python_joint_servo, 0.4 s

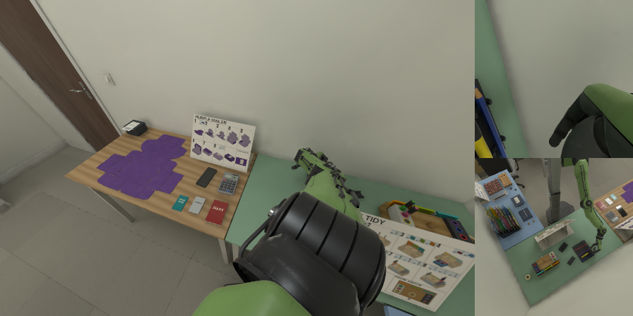R joints -2 57 33 -54 39, 117 -817 134, -74 -28 -61, 36 -93 -1, 13, tips 15 27 125, 15 67 126, 6 43 74, -10 40 66. Torso joints 831. Base. Head -49 46. Camera 103 -61 808, 46 -52 -72, -75 -66 0
arm.servo_j([-0.042, 0.998, 0.579, -0.944, 0.689])
arm.gripper.move(0.013)
arm.move_thumb(0.015, 0.027, 0.125)
arm.move_index(0.015, 0.067, 0.126)
arm.move_middle(0.006, 0.043, 0.074)
arm.move_ring(-0.010, 0.040, 0.066)
torso.move(0.831)
base.move(0.000, 0.000, 0.000)
head.move(-0.851, 0.800)

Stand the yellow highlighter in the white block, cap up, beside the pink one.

arm.servo_j([-0.049, 1.004, 0.597, -0.966, 0.691])
arm.gripper.move(0.012)
arm.move_ring(-0.010, 0.040, 0.065)
torso.move(0.783)
base.move(0.000, 0.000, 0.001)
